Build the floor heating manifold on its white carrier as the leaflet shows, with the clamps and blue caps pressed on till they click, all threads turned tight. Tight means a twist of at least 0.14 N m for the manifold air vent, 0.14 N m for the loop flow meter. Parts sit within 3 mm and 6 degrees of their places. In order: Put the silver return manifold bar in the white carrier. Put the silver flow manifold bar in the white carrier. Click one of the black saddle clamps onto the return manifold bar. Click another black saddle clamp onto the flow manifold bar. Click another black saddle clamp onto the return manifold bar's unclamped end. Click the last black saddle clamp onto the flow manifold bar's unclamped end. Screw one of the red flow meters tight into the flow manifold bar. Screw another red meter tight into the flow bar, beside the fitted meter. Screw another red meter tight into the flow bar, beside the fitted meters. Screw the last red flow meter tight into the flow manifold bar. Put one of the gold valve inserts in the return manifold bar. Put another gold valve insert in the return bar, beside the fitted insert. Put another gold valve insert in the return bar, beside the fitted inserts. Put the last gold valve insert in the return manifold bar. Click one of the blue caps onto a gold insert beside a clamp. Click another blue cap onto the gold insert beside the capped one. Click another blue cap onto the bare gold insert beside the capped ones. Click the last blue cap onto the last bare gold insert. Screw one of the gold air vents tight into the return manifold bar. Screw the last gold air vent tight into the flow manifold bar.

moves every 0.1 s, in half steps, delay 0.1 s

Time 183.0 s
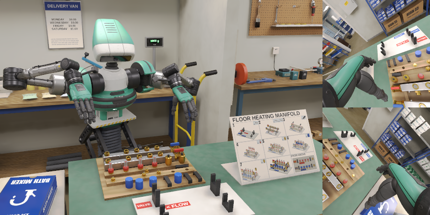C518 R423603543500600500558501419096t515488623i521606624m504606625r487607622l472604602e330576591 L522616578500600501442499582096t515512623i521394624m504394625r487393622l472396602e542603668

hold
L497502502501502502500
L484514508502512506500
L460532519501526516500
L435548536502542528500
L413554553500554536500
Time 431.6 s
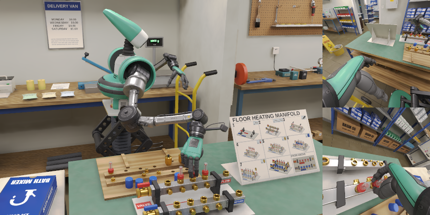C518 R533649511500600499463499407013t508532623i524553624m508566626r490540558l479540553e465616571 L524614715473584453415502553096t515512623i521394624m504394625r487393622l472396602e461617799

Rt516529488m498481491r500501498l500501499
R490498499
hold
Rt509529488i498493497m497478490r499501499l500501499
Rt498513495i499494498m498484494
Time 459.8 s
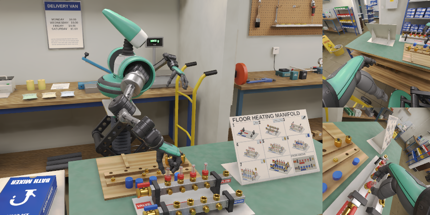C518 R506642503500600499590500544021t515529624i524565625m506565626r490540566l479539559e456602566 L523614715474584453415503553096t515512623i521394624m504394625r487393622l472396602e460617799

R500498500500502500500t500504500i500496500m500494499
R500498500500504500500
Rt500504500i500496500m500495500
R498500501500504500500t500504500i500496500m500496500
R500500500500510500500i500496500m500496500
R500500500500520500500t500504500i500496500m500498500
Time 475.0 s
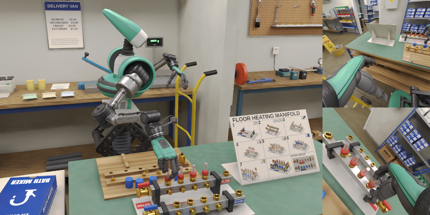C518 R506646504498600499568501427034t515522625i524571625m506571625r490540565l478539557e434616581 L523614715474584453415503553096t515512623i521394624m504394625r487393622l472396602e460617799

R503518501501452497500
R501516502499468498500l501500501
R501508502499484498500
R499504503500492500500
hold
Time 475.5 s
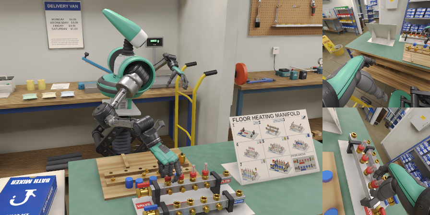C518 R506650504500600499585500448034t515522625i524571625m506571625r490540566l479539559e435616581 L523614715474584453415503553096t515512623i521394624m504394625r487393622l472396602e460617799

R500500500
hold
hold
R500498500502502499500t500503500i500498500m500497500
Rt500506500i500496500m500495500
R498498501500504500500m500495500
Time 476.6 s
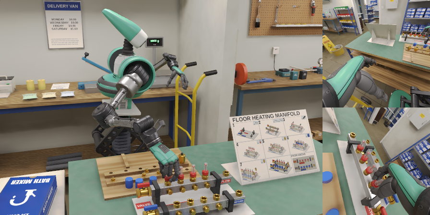C518 R506649504500600499582500443020t515529625i524563626m506565626r490540566l479539559e434616581 L523614715474584453415503553096t515512623i521394624m504394625r487393622l472396602e460617799

R502500499500538500500i500494499m500500499
R502498499500550500500i500499500
R500498500500562500500t502512497i499496498m500495498r500500499l500500499
R499500498500568500500t503523493i498492497m500490496r500500497l500500497
R498500497500570500500t504529489i497487495m499486494
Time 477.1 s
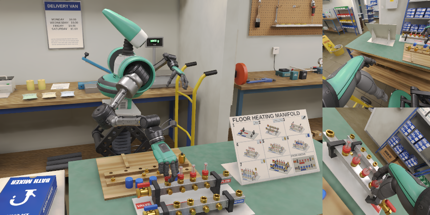C518 R507649504500600500548500412017t514531624i524560625m507565625r490540565l479539558e435619583 L523614715474584453415503553096t515512623i521394624m504394625r487393622l472396602e460617799

R499498496500572500500t503524491i498489496m499487495r500500497
R499498496498572501500t504525491m499486495r500500497l501501498
R497498495498570501500t506527490i498489496m499485494l501501498
R495498496500560500500r500500497l501501498
R495498496501546502500t510527489i497491496r500500497l500500498
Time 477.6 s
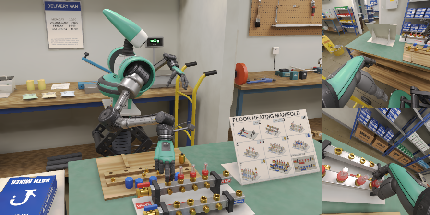C518 R507649504501600499490499401015t509532623i524557624m506565625r491540561l479540554e443622580 L523614715474584453415503553096t515512623i521394624m504394625r487393622l472396602e460617799

R493498497501528502500
Rt513527489i497492497r500501497l500500498
hold
R493498497501502502500
Rt513527489i498491496m499484493r499501499l500501499
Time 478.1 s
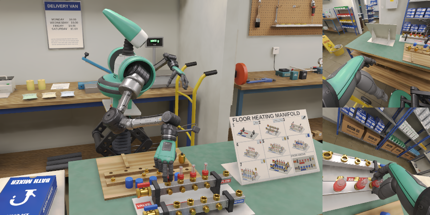C518 R507649503500600499478499402015t510532623i524558624m506565625r491541557l479540552e446622579 L523614715473584453415502553096t515512623i521394624m504394625r487393622l472396602e460617799

hold
Rt510521493i498493497m500488495
R493498497500500500500t503507498i499498499m500496498r501500500
R493498497500494500500t500499500i500501500m500501500l500499501
R494498499500474500500t500499500i500502500m500501500e476492504
R496500501501454502500t500499500i500502500m500502500
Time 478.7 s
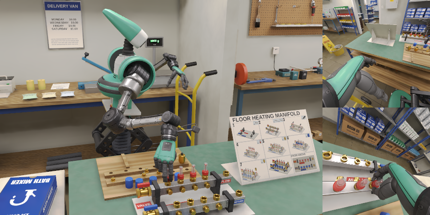C518 R507649503500600499481499402019t510529624i524559624m506565625r491541557l478541552e444622579 L523614715473584453415502553096t515512623i521394624m504394625r487393622l472396602e460617799

R496500501501446502500t500499499i499502500m500503500
R497500502500444500500t500496499i500507500m500506500r500499502l501500501
R499500503500442500500t503493500i500511500m500506500r500498503l500500502
R501500502502442499500t504495501i499511500m500503500r499499506l500499505
R500500500502454499500i499505501r499500504
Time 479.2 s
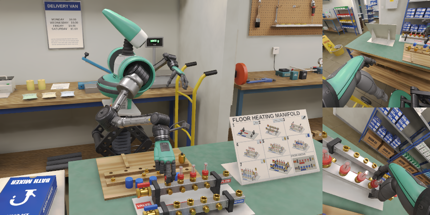C518 R506649504499600499529499404033t512523623i524569625m506572625r491540559l478540553e436620582 L523614715474584453415503553096t515512623i521394624m504394625r487393622l472396602e460617799

R500500500499468498500t502500501m500499500r499500503l500500503
R500498500499482498500r500500502l500500502
Rr500500502
Rr500500502
Rr500500502l501500501
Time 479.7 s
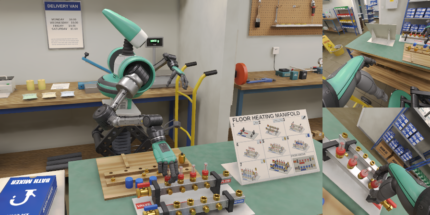C518 R507649504500600499548499412035t514522625i523572626m506571625r490540564l478540558e435619583 L523614715474584453415503553096t515512623i521394624m504394625r487393622l472396602e460617799

Rt501500500
hold
Rt501504500i500497500m500498500
R499500503t500506500i500495500m500495500
R499502503500502500500i500494500
Rt500505500i500494500m500495500
R501500502500504500500t500505500i500494500m500495500
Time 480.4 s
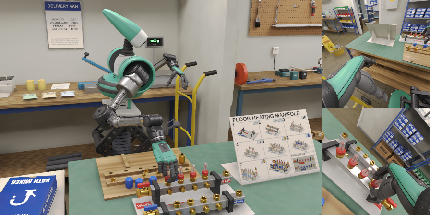C518 R507650504500600499547499412024t515527625i523566626m506567625r490540566l479539559e435620583 L523614715474584453415503553096t515512623i521394624m504394625r487393622l472396602e460617799

Rt500505500i500494500m500495500
R500498500500504500500t500499500i500494500m501500500
R500500500500512500500t500503499i500498499m500498499e502496496
R500500500500522500500t501514496i499494498m500493497r500501499l500500499
R500500500500538500500t502523492i498491496m499489495r500500497l500500497
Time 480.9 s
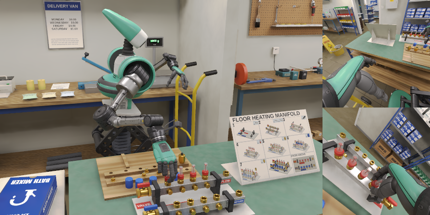C518 R507650504500600499541499409019t515529625i524561626m506565626r490540566l479539559e435619583 L523614715474584453415503553096t515512623i521394624m504394625r487393622l472396602e460617799

R499498498500552500500t503523492m499489495
R499498498501562502500i499491497m499488496r500500497
R498498497501568502500t506524492i498490497m499486495r500500497l501501498
R498498497500574500500t509527490i498490496m500484494l501501498e548500478
R495498496500572500500t510529488i498490496m499482492r500500497l501501498
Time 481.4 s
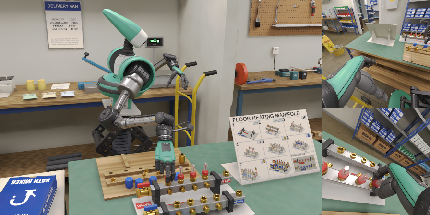C518 R508650504500600499491500400015t511532624i524557625m506566626r490540561l479540555e444622579 L524614715473584453415502553096t515512623i521394624m504394625r487393622l472396602e460617799

R492498498501560502500l500500498
R490498499501546502500i498493497r500501497l500500498
R490498499501528502500t510528488m499481491l500500498
R490498499501514502500
Rr499501499l500501499
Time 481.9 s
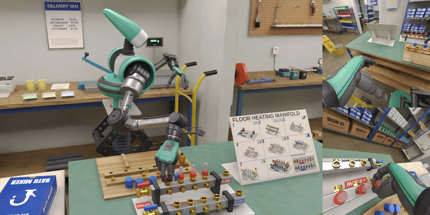C518 R508650503500600499453499412008t518536623i523553623m506566625r490541558l479541552e453621576 L524614715473584453415502553096t515512623i521394624m504394625r487393622l472396602e460617799

Rt497519492i499494498m500479491
Rt495516493i499491497m500485494
Ri498489496r500501499
Rt496514494
R500496507t494506498i498495498m499493497r500500501l500500501
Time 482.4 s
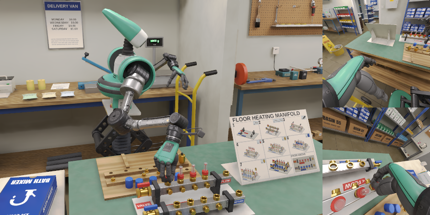C518 R507650502500600499451499413000t525547620i523556624m507560625r490542557l478542551e453621576 L524614715473584453415502553096t515512623i521394624m504394625r487393622l472396602e460617799

R502496503t491489502i500506500m500503499r500499504l501499504
R507494503t490477504i501514501m500510500r500498508l500499505
R508490502t491476504i501514501m500511501
R507490503t491475504
R504490499t495487501r500500502l500500502
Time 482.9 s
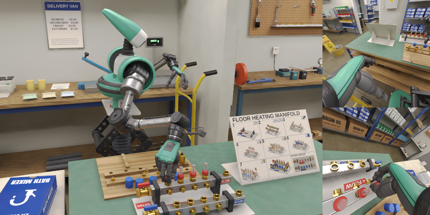C518 R508649502500600499451499413028t516527624i524569625m507570625r490540564l478541556e455620575 L523614715474584453415503553096t515512623i521394624m504394625r487393622l472396602e460617799

R502492499t499497500r500500502
R499492498500500500500t501502500
Rt501504500l500499501
R498494501
R498496504500494500500
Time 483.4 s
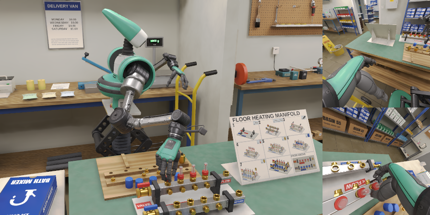C518 R509647502500600499451499413035t515522624i524571625m506572626r490540566l478540558e455620575 L523614715474584453415503553096t515512623i521394624m504394625r487393622l472396602e460617799

R498498504500486500500l501500501
R498498504500472500500e470498505
R498498504500458500500l501500501
R497500507500442500500m500499500
R497500507500430500500
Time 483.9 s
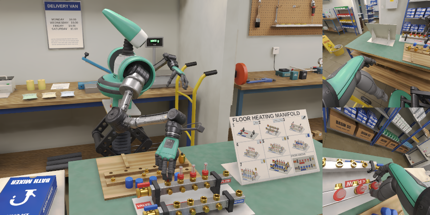C518 R508646503499600499473499404034t515522624i524571625m506572626r490540566l479540560e447620577 L523614715473584453415503553096t515512623i521394624m504394625r487393622l472396602e460617799

R497498507500426500500
R496498505501428497500e453494519
R497500502501436497500
R496500501499446498500
R496498501499462498500
